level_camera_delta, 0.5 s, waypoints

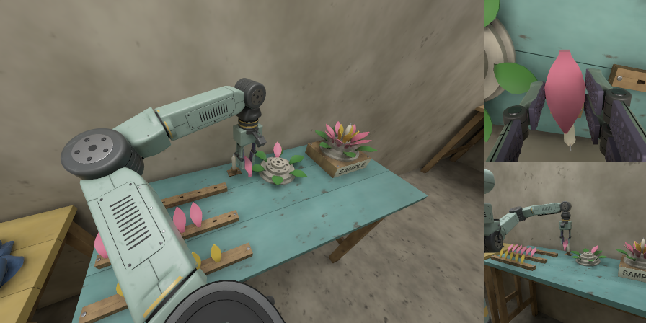R 15 396 463, -2 100 -1, -85 -2 -52, 38. Base. Camera 1349, 0 65 76, 100 0 0

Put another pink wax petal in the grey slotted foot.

R579500606502484502499 B500500500
